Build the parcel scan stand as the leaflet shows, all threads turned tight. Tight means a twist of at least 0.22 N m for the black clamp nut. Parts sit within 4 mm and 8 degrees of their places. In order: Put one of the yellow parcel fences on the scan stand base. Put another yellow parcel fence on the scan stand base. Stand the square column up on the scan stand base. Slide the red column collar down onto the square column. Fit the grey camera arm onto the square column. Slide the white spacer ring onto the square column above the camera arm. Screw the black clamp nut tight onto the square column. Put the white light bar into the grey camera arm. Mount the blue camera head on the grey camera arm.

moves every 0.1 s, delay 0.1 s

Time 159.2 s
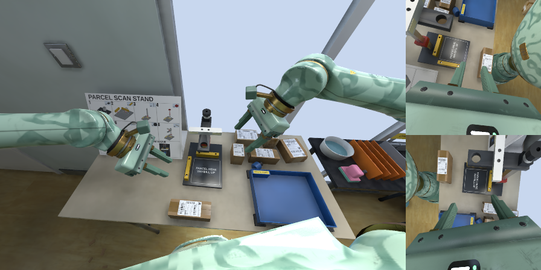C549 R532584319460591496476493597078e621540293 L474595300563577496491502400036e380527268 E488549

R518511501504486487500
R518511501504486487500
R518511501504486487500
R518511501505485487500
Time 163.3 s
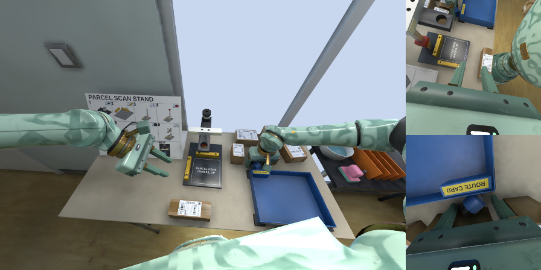C549 R563646327500600499400500503078e616553296 L474595300563577496491502400036e380528268 E488549

R500499500500500500460
R500499500500500500460
R499499499500500500460
R499499499500500500490
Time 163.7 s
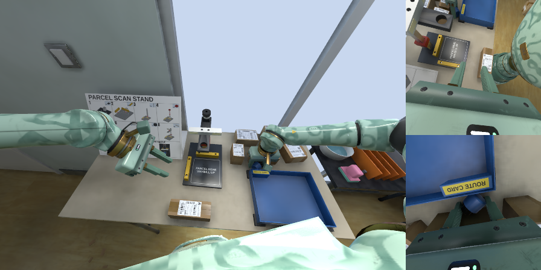C549 R563646327500600499400500503051e616553296 L474595300563577496491502400036e380528268 E488549

R499499499500500500490
R499499499500500500490
hold
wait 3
R499495499500503500500
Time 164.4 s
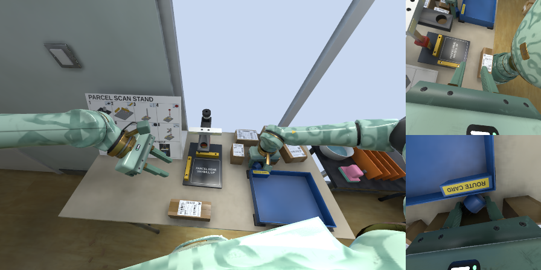C549 R563646328501600499400501503051e616553296 L474595300563577496491502400036e380528268 E488549

R499491499500506500500
R499486499500507500500 L500499499
R500482499500505500500
R500475500
